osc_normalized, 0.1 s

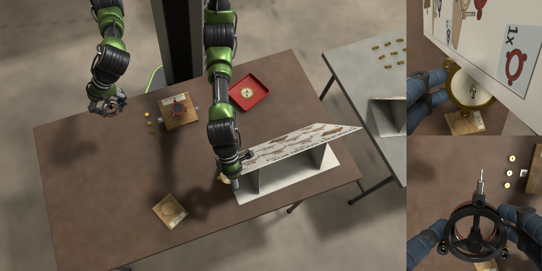R 561 -23 280, 0 0 -100, -71 70 0, 50, tips 0 -34 145, 12 32 147, -12 34 147. L 660 420 186, 0 0 -100, 78 63 0, 51, tips 0 34 145, 12 -35 147, -12 -33 146. Base. Camera 1018 444 1341, -38 -12 -92, -27 96 -1

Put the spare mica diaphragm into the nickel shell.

[0.000, 0.000, 0.000, 0.000, 0.000, 0.000, 0.45, 0.000, 0.000, 0.000, 0.000, 0.000, 0.000, 0.000, 0.000, 0.000, 0.000, 0.000, 0.000, 0.000, 0.000, 0.000, 0.43, 0.000, 0.000, 0.000, 0.000, 0.000, 0.000, 0.000, 0.000, 0.000, -0.008, 0.012, 0.000]
